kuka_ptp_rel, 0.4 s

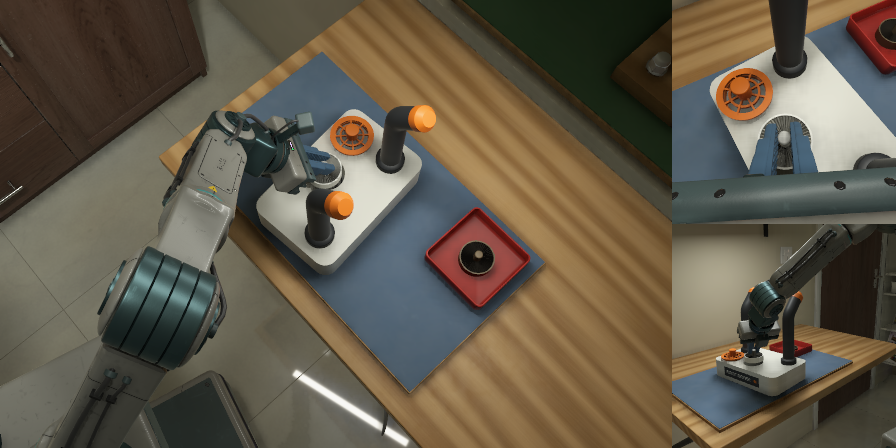R joints -9 38 38 104 -85 48 -72, 602 282 119, 64 -10 -76, -15 -99 1, 12. Torso joints 465. Camera 383 -154 1146, 17 30 -94, 87 -48 0

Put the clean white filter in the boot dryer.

PTP_REL {A1 -0.72, A2 1.95, A3 -1.14, A4 -0.64, A5 -1.68, A6 -0.40, A7 1.40}
GRIP(0.5)
